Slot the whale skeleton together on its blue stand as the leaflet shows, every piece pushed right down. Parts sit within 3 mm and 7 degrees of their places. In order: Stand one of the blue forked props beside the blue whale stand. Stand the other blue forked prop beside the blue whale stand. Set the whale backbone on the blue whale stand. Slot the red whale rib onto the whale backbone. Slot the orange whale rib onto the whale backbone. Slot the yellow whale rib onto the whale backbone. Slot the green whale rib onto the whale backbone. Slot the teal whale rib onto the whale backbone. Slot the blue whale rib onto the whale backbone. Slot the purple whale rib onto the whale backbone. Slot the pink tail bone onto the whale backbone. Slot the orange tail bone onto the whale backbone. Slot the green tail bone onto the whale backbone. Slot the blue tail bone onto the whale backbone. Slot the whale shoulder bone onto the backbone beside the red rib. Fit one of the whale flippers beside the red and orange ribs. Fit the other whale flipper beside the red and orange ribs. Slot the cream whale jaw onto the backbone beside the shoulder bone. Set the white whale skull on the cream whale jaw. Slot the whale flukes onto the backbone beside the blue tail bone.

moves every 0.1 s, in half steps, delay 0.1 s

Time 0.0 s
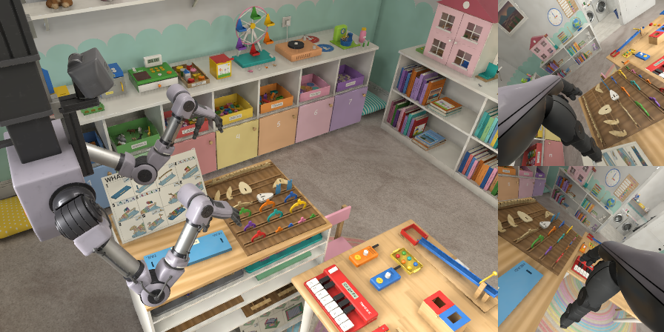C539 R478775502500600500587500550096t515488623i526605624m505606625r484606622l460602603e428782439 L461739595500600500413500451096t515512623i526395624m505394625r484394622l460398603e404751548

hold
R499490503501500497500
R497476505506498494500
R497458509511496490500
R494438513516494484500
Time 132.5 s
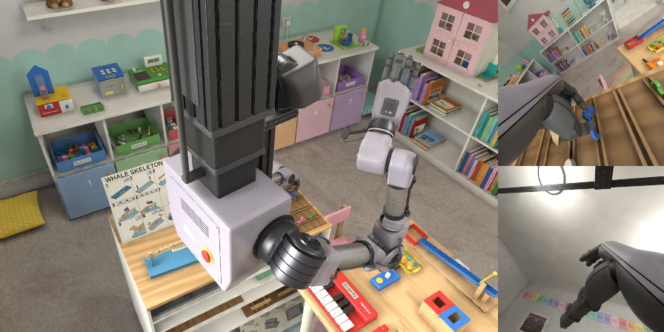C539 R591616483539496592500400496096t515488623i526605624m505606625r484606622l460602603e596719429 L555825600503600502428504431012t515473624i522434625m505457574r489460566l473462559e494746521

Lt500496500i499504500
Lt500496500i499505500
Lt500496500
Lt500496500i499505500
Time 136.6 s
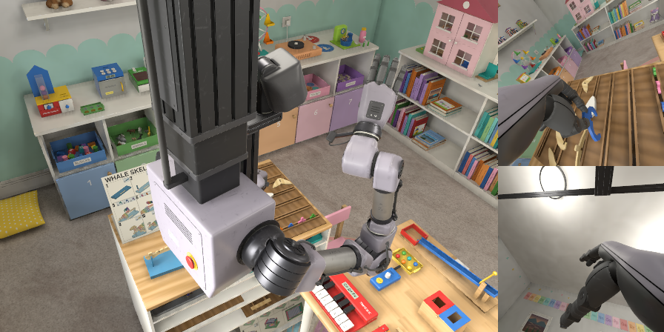C539 R581616479538496592500400496096t515488623i526605624m505606625r484606622l460602603e587719425 L516801575503600504463505407002t515465624i521442625m505455563r488457555l472460551e451763494

L417480439498468501500
L420480440498468501500
L420480442500466500500
L417482439500466500500
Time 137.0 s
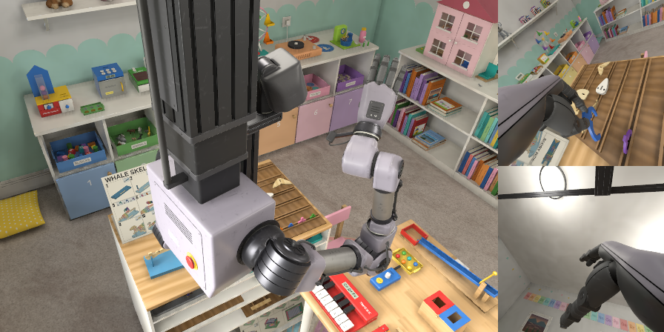C539 R581616479538496592500400496096t515488623i526605624m505606625r484606622l460602603e587719425 L498797562502600504487504401002t515465624i521442625m505455563r488457555l472460551e436764482

L419484438498466501500
L419484438498466501500
L420484440498466501500
L415486437498466501500
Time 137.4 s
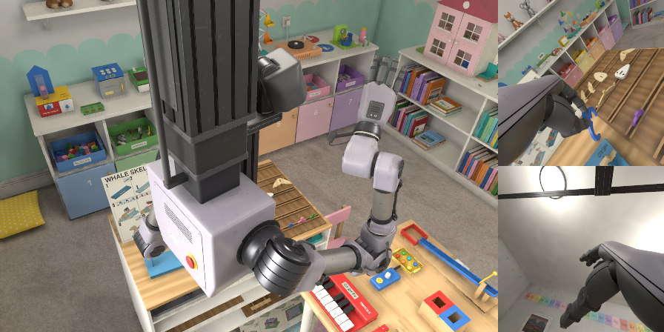C539 R581616479538496592500400496096t515488623i526605624m505606625r484606622l460602603e587719425 L480793549502600504513504401002t515465624i521442625m505455563r488457555l472460551e424761469

L417490439498466501500
L419494438499466503500
L419500438499466503500
L418508436498466501500
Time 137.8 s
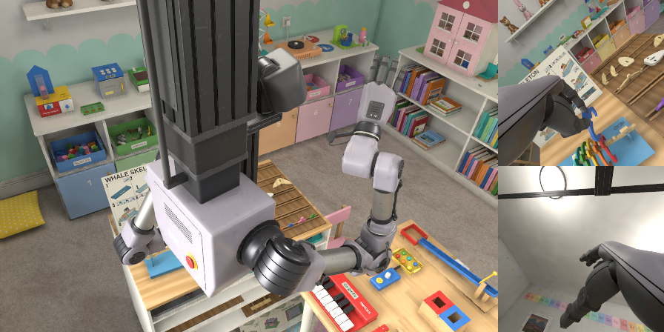C539 R581616479538496592500400496096t515488623i526605624m505606625r484606622l460602603e587719425 L462791535501600504537504407002t515465624i521442625m505455563r488457555l472460551e411753457

L419518438500466500500
L425528442501468502500
L435536449499472503500
L447538458499478503500
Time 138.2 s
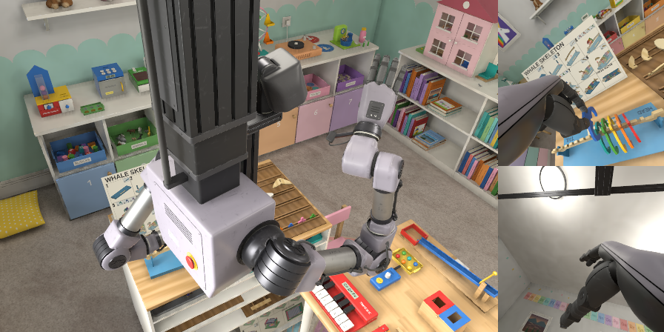C539 R581616479538496592500400496096t515488623i526605624m505606625r484606622l460602603e587719425 L444795522499600504559504419002t515465624i521442625m505455563r488457555l472460551e401743444

L469536474499486503500
L487530487
L497516499
L498504501500500500500
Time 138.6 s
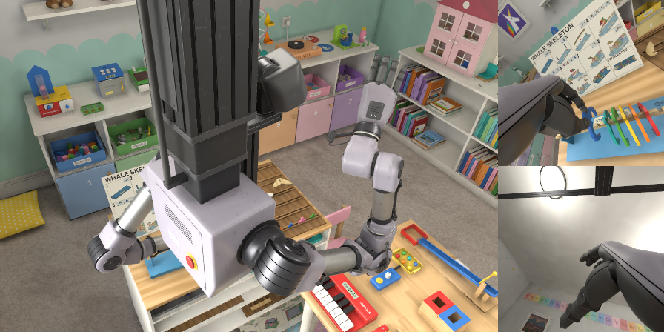C539 R581616479538496592500400496096t515488623i526605624m505606625r484606622l460602603e587719425 L439802517498600504566504425002t515465624i521442625m505455563r488457555l472460551e399739440

hold
hold
hold
hold
L503504503500496500500
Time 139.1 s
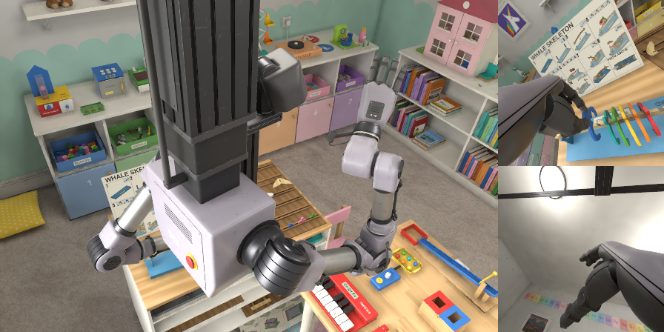C539 R581616479538496592500400496096t515488623i526605624m505606625r484606622l460602603e586719425 L438802517498600504566504425002t515465624i521442625m505455563r488457555l472460551e399739440

L506508504499494498500
L505516503
L502526499
L499530498
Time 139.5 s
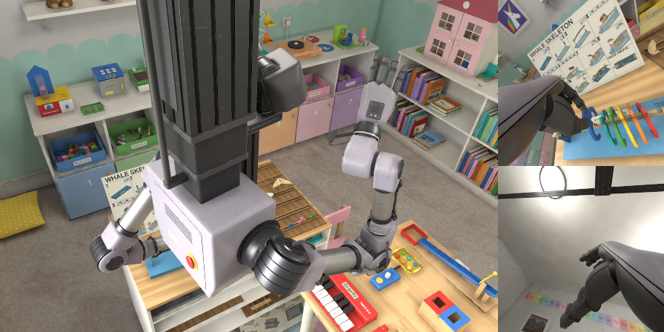C539 R581616479538496592500400496096t515488623i526605624m505606625r484606622l460602603e586719425 L439805518499600503568503427002t515465624i521442625m505455563r488457555l472460551e400740441

L500530500
L500528500
L500524500
L500520500
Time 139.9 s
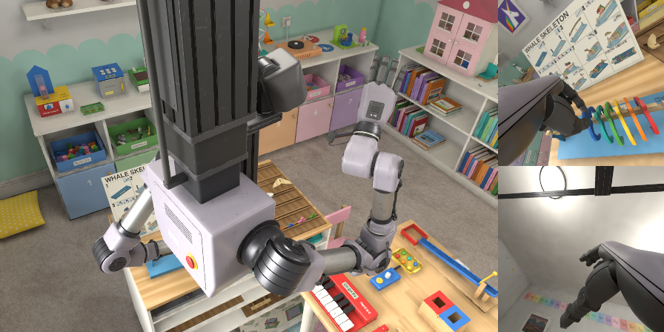C539 R581616479538496592500400496096t515488623i526605624m505606625r484606622l460602603e586719425 L439812518499600503568503427002t515465624i521442625m505455563r488457555l472460551e402742441

L500518500
L500512500
hold
hold
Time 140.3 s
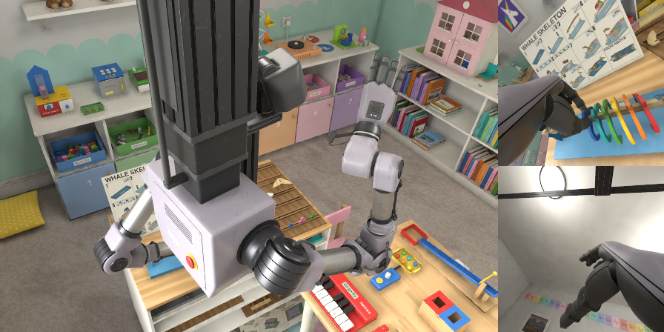C539 R581616479538496592500400496096t515488623i526605624m505606625r484606622l460602603e586719425 L439814518499600503568503427002t515465624i521442625m505455563r488457555l472460551e403742441

hold
Lt501494498i499506498
Lt500501500i500501500
Li500499500
hold
Lt501500500i500499500
Lt500501500i500499500
Lt500505500i500495500m500500501r500500501
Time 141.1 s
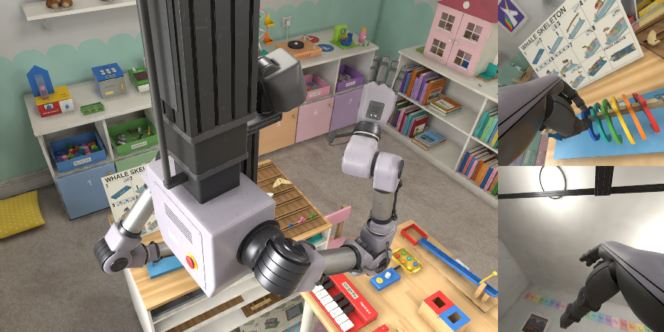C539 R581616479538496592500400496096t515488623i526605624m505606625r484606622l460602603e586719425 L439815518499600503568503427005t515467624i522440626m505455563r488457555l472460551e403743441

Lt500507500i500494500m500501505r500502505l500501504
Lt500505500m500501506r500501505l500501505
Lm500500506r500501505l500501505
Lm500500506r500501505l500501504
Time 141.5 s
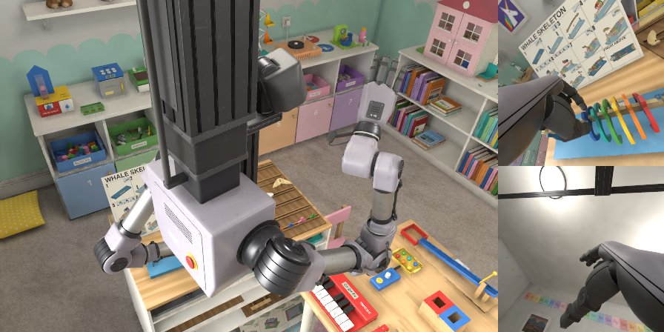C539 R581616479538496592500400496096t515488623i526605624m505606625r484606622l460602603e586719425 L439815518499600503568503427013t515473624i522435626m505456568r488458560l473461555e403743441

Lm500501505r500501505l500501504
L500492500m500501504r500501504
L500478500
L508468504500504500500
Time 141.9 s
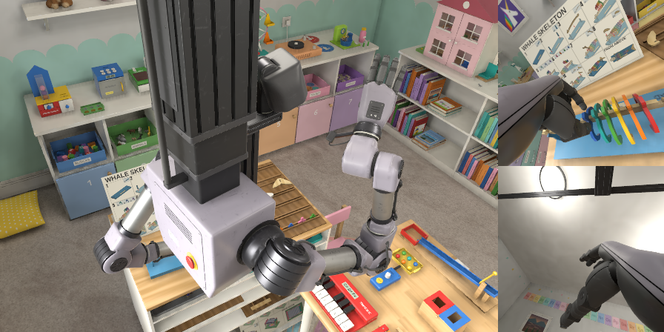C539 R581616479538496592500400496096t515488623i526605624m505606625r484606622l460602603e586719425 L439813518499600503568503426013t514473624i522434626m505457574r489459565l473462559e403742441

L518464511498512501500
L533474519498522501500
L545490528498530501500
L552502531497534499500
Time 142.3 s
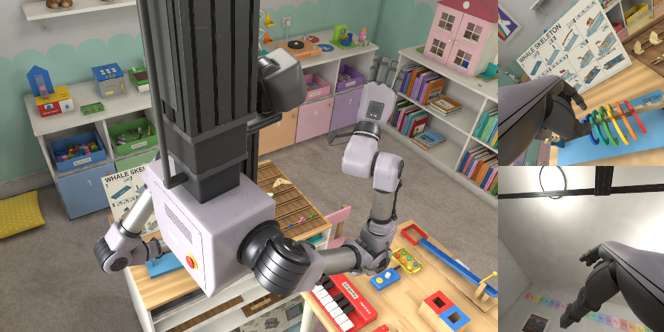C539 R581616479538496592500400496096t515488623i526605624m505606625r484606622l460602603e586719425 L444807521499600502558503419013t514473624i522434626m505457574r489460566l473462559e403743442

L553504533499536498500
L552504531499536498500
L554506531497536499500
L555506533499536498500
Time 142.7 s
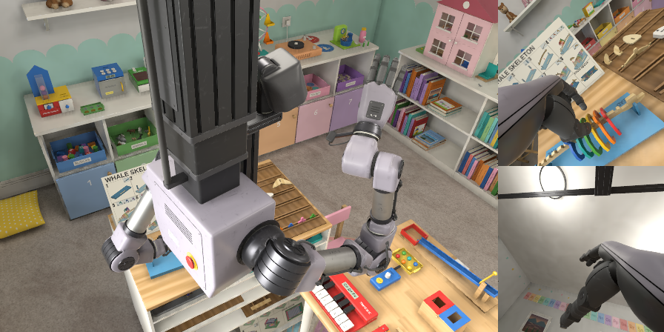C539 R581616479538496592500400496096t515488623i526605624m505606625r484606622l460602603e586719425 L456808528500600501535501406013t514473624i522434626m505457574r489460566l473462559e406747446

L554504531499536498500
L554504529499536498500
L554506529499534498500
L554506529499534498500
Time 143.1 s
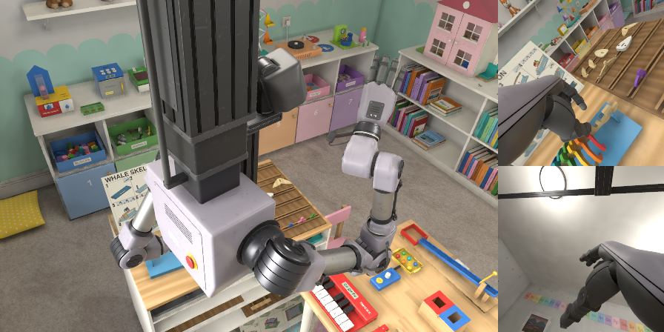C539 R581616479538496592500400496096t515488623i526605624m505606625r484606622l460602603e586719425 L468809534501600500508500400013t514473624i522434626m505457574r489460566l473462559e410752452

L554506529500534500500
L554508529502536499500
L554508529501536497500
L553508527501536497500
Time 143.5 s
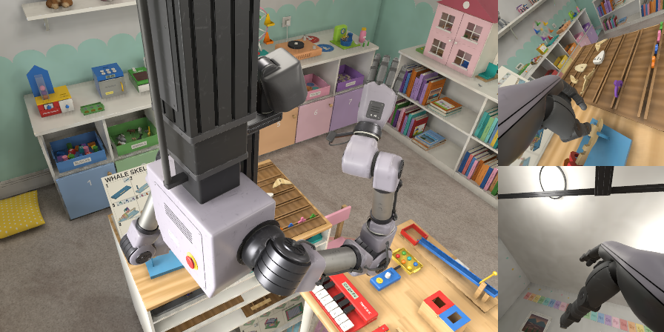C539 R581616479538496592500400496096t515488623i526605624m505606625r484606622l460602603e586719425 L480811541501600500481501402013t514473624i522434626m505457574r489460566l473462559e415756459

L553508527501534497500
L554510525501534497500
L552510525502534499500
L553510527502536499500
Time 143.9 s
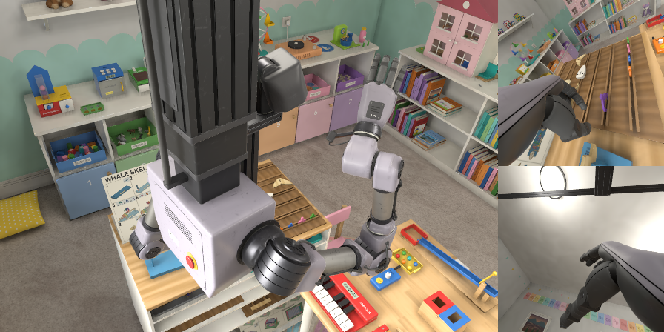C539 R581616479538496592500400496096t515488623i526605624m505606625r484606622l460602603e586719425 L492813547502600501456502410013t514473624i522434626m505457574r489460566l473462559e421759467

L553512527501536497500
L550510524501534497500
L544510519501528497500
L533514517502522499500
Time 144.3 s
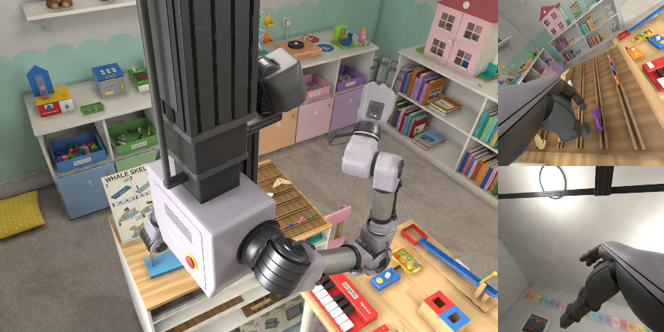C539 R581616479538496592500400496096t515488623i526605624m505606625r484606622l460602603e586719425 L503816552503600502434503425013t514473624i522434626m505457574r489460566l473462559e427762475

L518522509502512499500
L507520502
L502510499500502500500
hold
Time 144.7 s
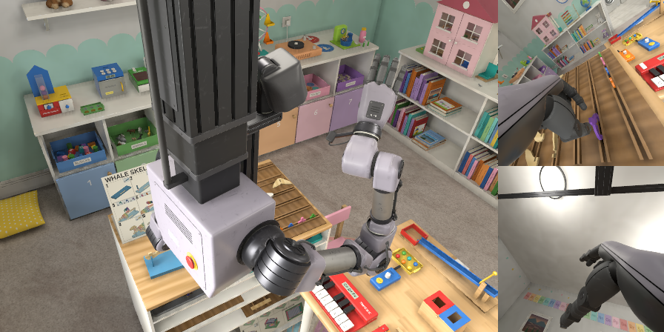C539 R581616479538496592500400496096t515488623i526605624m505606625r484606622l460602603e586719425 L507820554503600502428504430013t514473624i522434626m505457574r489460566l473462559e432763478

hold
hold
hold
L496510501499498498500
L492518501
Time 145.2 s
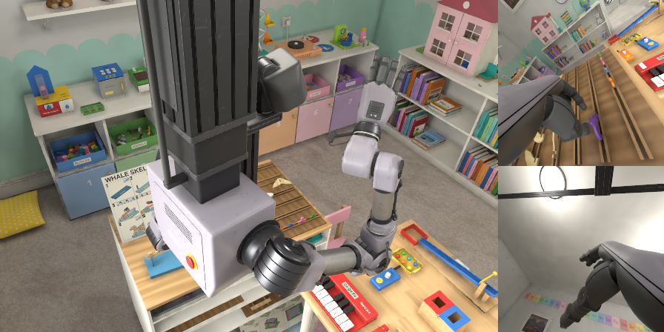C539 R581616479538496592500400496096t515488623i526605624m505606625r484606622l460602603e586719425 L507820554504600502428504431013t514473624i522434626m505457574r489460566l473462559e432763479

L494524500
L500526500
L502524499
L500520500
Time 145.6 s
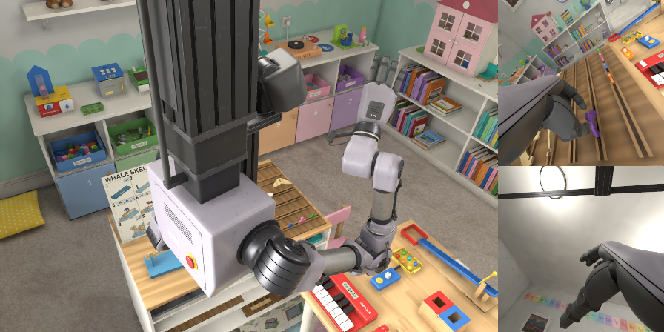C539 R581616479538496592500400496096t515488623i526605624m505606625r484606622l460602603e586719425 L506825554504600502428504430013t514473624i522434626m505457574r489460566l473462559e432763479

L500512500
hold
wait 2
Lt501497500i500503500
Lt501495500i500505500
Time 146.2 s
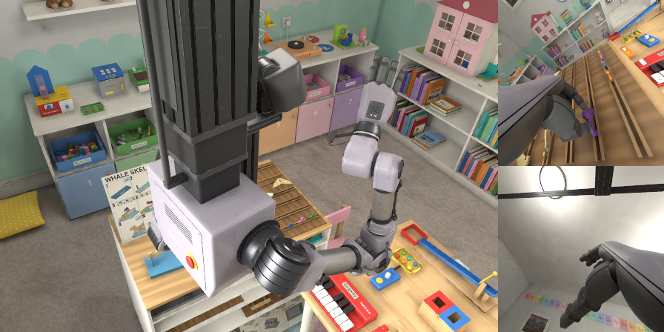C539 R581616479538496592500400496096t515488623i526605624m505606625r484606622l460602603e586719425 L506827554504600502428504430013t515473624i522434626m505457574r489460566l473462559e433763478

hold
Lt500496500i500505500
Lt500496500i500505500
Li500505500
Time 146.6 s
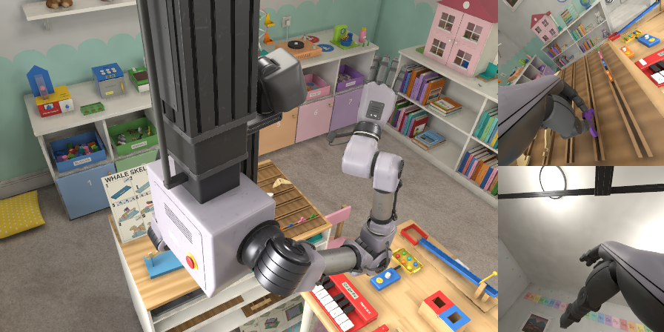C539 R581616479538496592500400496096t515488623i526605624m505606625r484606622l460602603e586719425 L506827554504600502428504430005t515468624i522440626m505457574r489460566l473462559e433763478

Lt500498500
Lt500497499i499505498
Lt501492497i500508496m500500497r500500498l500500498
Lt501488496i499511495r500500497
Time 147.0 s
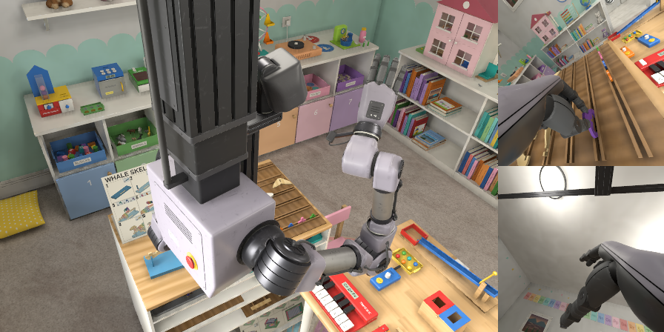C539 R581616479538496592500400496096t515488623i526605624m505606625r484606622l460602603e586719425 L506827554504600502428504430003t515467624i521443626m505457574r489460566l473462559e433763478

L500494500i499510496m500500497l500500497
L500480500m500500497r500500497
L497464499500498500500m500500497r500500497l500500498
L495448497500496500500t502490497m500500497l500500498
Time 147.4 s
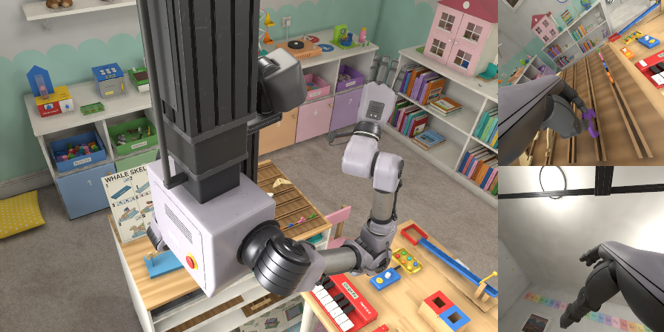C539 R581616479538496592500400496096t515488623i526605624m505606625r484606622l460602603e586719425 L506824554504600502429504430001t514466624i521443625m505456570r489460562l473462556e432763478

L486442488497490499500t503490497m500500497r500500497l500500498
L472448471497476499500
L460454460497468499500m500500497r500499497l500499498
L457458457495464497500
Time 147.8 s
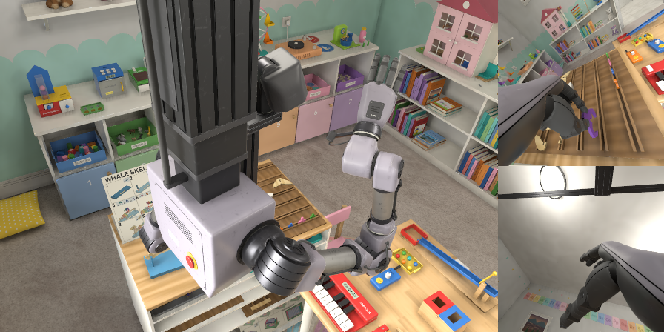C539 R581616479538496592500400496096t515488623i526605624m505606625r484606622l460602603e587719425 L502812550505600502438504421001t514466624i521443625m505456566r488459559l473462554e427762475

L454458460495464497500
L452460461497464499500m500499498r500499499l500499498
L448462462497464499500
L445464465497464499500
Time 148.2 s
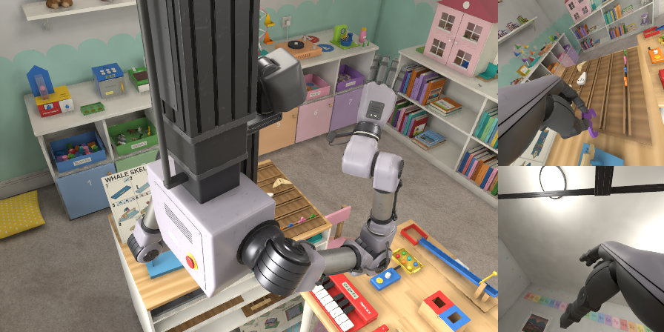C539 R581616479538496592500400496096t515488623i526605624m505606625r484606622l460602603e587719425 L491803541507600501462503408002t514466624i521443625m505456564r488458557l472461552e420759463

L439468467498462501500
L440472469498462501500
L438476470498464501500
L436480472499464503500
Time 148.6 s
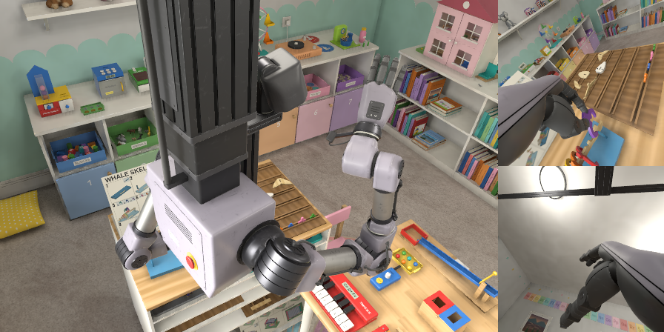C539 R581616479538496592500400496096t515488623i526605624m505606625r484606622l460602603e587719425 L478796534507600501489502401002t514466624i521443625m505455563r488458556l472460551e414754453

L434480473499464503500
L434484473499464503500
L433488473499464503500
L434490471501462502500
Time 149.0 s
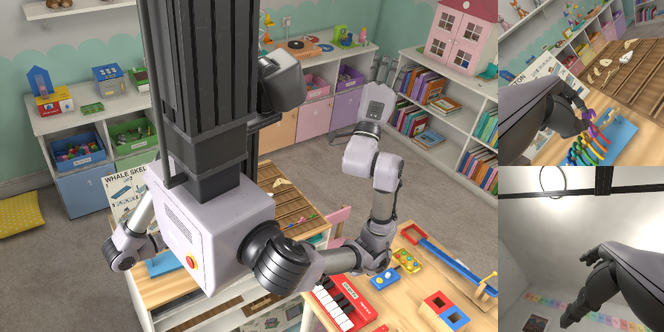C539 R581616479538496592500400496096t515488623i526605624m505606625r484606622l460602603e587719425 L464792528506600502517501401002t514466624i521443625m505455563r488458556l472460551e407747446

L436496472501464504500
L436504472499464504500
L434514471499464504500
L433524469500464506500
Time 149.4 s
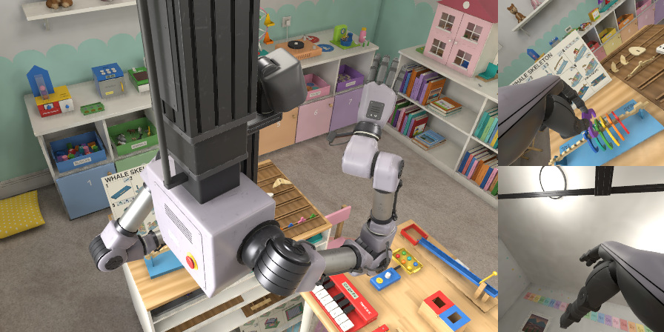C539 R581616479538496592500400496096t515488623i526605624m505606625r484606622l460602603e587719425 L449791522503600504544502410002t514466624i521443625m505455563r488458556l472460551e400740441

L438536472500468506500t504490497r500499499l500499500
L443546474499470504500
L458546480499478504500
L477538488499488503500
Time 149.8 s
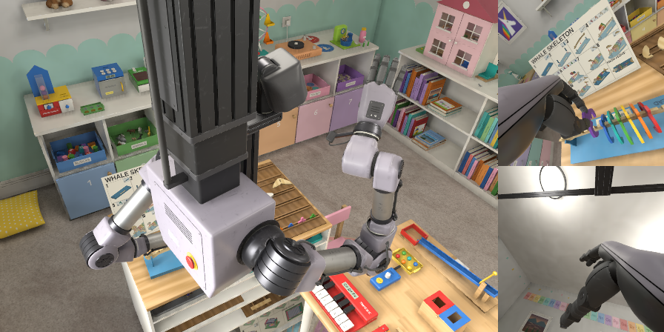C539 R581616479538496592500400496096t515488623i526605624m505606625r484606622l460602603e587719425 L436800516499600504564504423002t516466624i521443625m505455563r488457556l472460551e395734439

L494524496
L498510501
hold
hold
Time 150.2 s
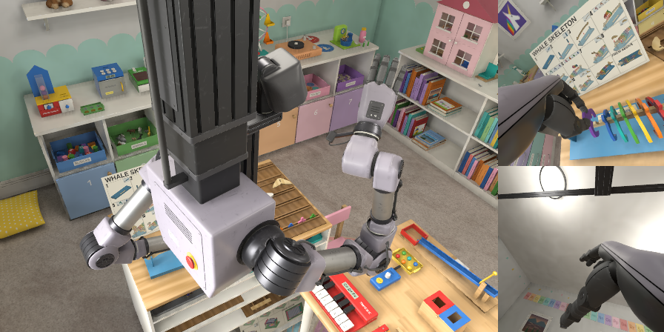C539 R581616479538496592500400496096t515488623i526605624m505606625r484606622l460602603e586719425 L434804515498600503566504425002t516466624i521443625m505455563r488457556l472459551e395734439

L502500499
hold
hold
hold
L501504504
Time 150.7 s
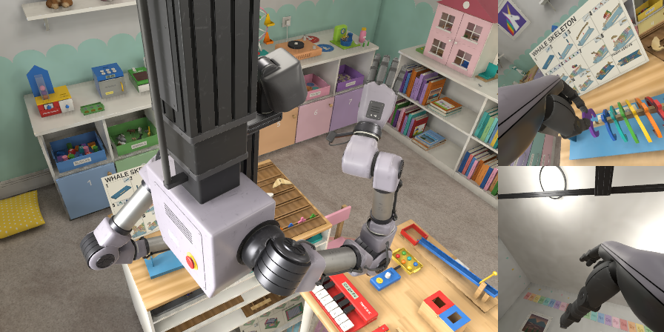C539 R581616479538496592500400496096t515488623i526605624m505606625r484606622l460602603e586719425 L434804515498600503566504425002t516466624i521443625m505455563r488457556l472459551e396734439

L501508508
L500516506
L501522502t501489497
L502524499
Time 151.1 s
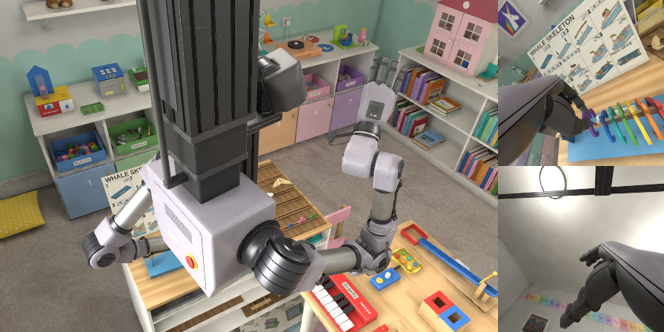C539 R581616479538496592500400496096t515488623i526605624m505606625r484606622l460602603e586719425 L434807516498600503566504425002t516466624i521443625m505455563r488457556l472459551e396735440

L500524500
L500522500
L500520500
L500518500
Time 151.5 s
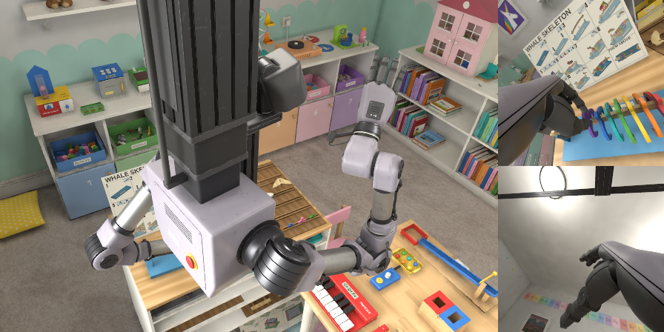C539 R581616479538496592500400496096t515488623i526605624m505606625r484606622l460602603e586719425 L434812516498600503566504425002t515466624i521443625m505455563r488457556l472459551e397737440

L500516500
L500510500
hold
hold
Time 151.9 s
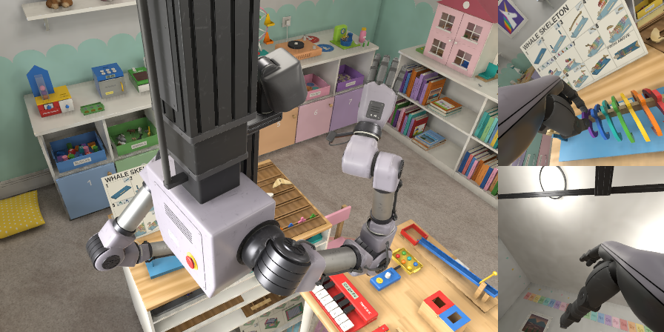C539 R581616479538496592500400496096t515488623i526605624m505606625r484606622l460602603e586719425 L434815516498600504566504425002t514466624i521443625m505455563r488457556l472459551e398738440

Lt502495499i500505499
Lt501500500i500501500
Lt500501500i500499500
hold
Lt500501500i500499500
Li500499500
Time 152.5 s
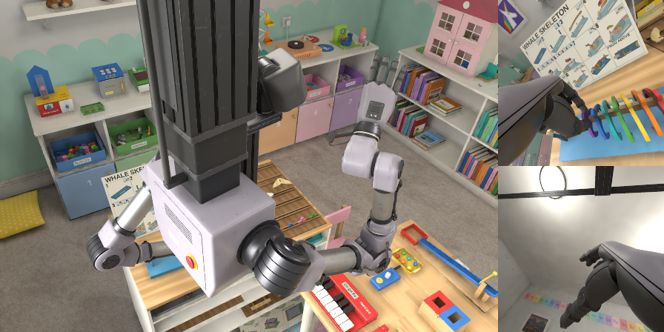C539 R581616479538496592500400496096t515488623i526605624m505606625r484606622l460602603e586719425 L434815516498600503566504425004t514468624i521441625m505455563r488457556l472459551e398738441

Lt500505500i500495500m500500501
Lt500505500i500494500m500501505r500502505l500502504
Lm500500506r500501505l500501504
Li500497500m500500506r500501505l500501504
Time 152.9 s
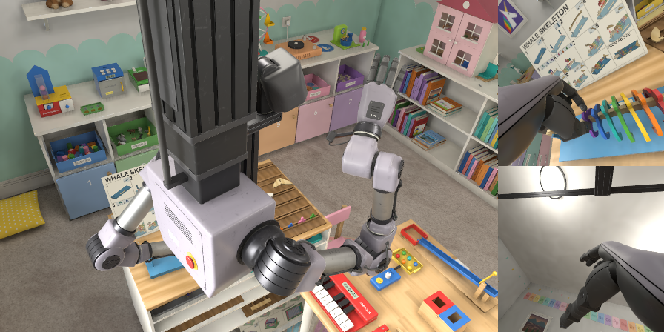C539 R581616479538496592500400496096t515488623i526605624m505606625r484606622l460602603e586719425 L434815516498600503566504425011t514472624i522436626m505456566r488458558l472461553e398738441

Lm500500506r500501505l500501504
Lm500501505r500501505l500501504
L500492500t501500500r500501504l500501504
L500478500
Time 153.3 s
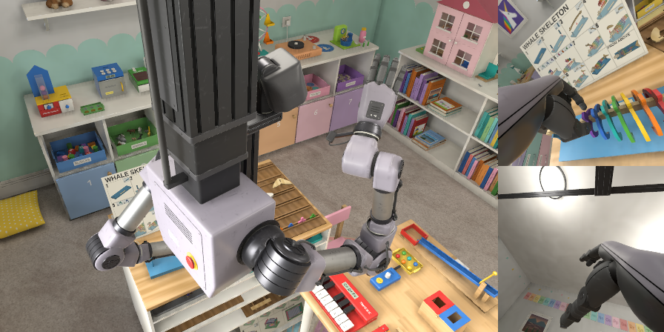C539 R581616479538496592500400496096t515488623i526605624m505606625r484606622l460602603e586719425 L434815516498600503566504425013t514473624i522434626m505457573r489459564l473462558e398738441

L510468505500506500500
L533466517502512499500
L560478529501520497500
L579496537499526498500
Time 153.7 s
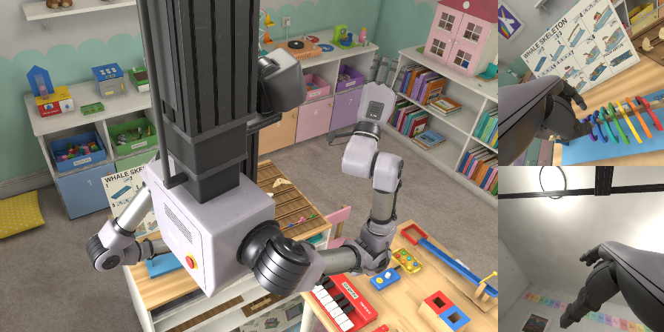C539 R581616479538496592500400496096t515488623i526605624m505606625r484606622l460602603e586719425 L439808518499600504561504421012t515473624i522434626m505457574r489460566l473462560e398738440

L589506543499532498500
L592510544499532498500
L592512544499532498500
L594512545499532498500
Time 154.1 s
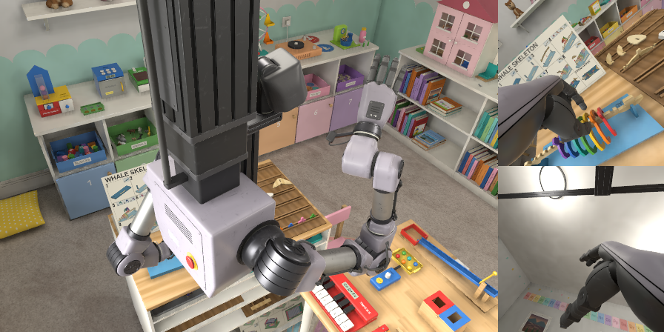C539 R581616479538496592500400496096t515488623i526605624m505606625r484606622l460602603e586719425 L459809528501600503541503409012t515473624i522434626m505457574r489460566l473462560e411749444

L594512545501534497500
L593512546501532497500
L592514544499532498500
L594514545499532496500
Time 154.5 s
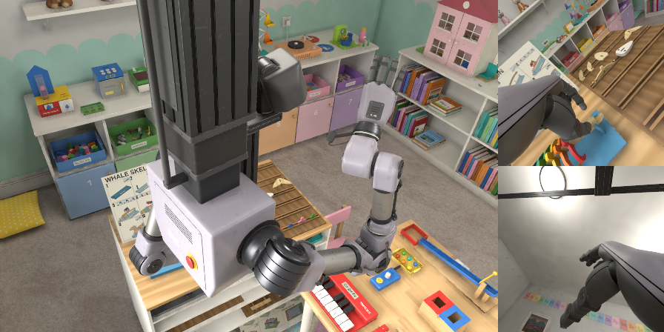C539 R581616479538496592500400496096t515488623i526605624m505606625r484606622l460602603e586719425 L479812537502600503517503402012t515473624i522434626m505457574r489460566l473462560e425758451

L594514543501532496500
L593512541501532497500
L593512541499534498500
L591512542499532498500
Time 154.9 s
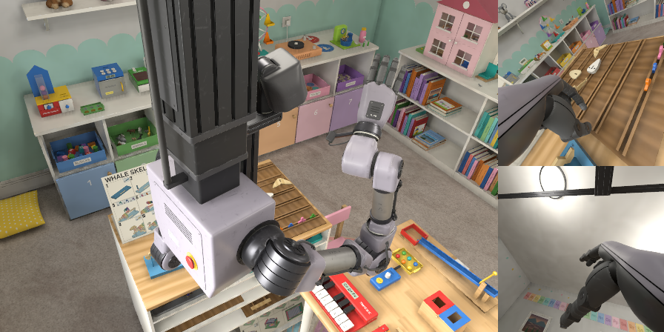C539 R581616479538496592500400496096t515488623i526605624m505606625r484606622l460602603e586719425 L501815547504600502492502400012t515473624i522434626m505457574r489460566l473462560e439764460

L591512542501532497500
L595512539501534496500
L596512538499534498500
L596512538499532498500
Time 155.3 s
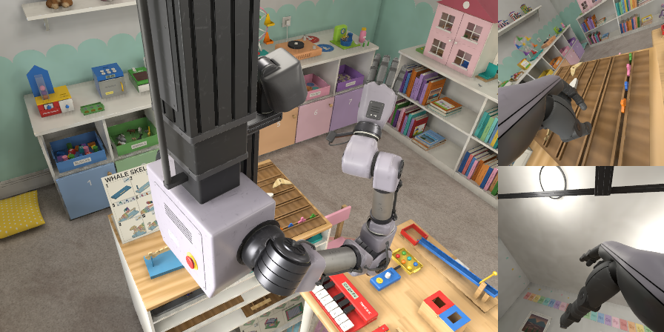C539 R581616479538496592500400496096t515488623i526605624m505606625r484606622l460602603e586719425 L521818555506600501467502406012t515473624i522434626m505457574r489460566l473462560e453766471

L597510534501532497500
L596510530502532499500
L600510524502530499500
L601508520503528501500
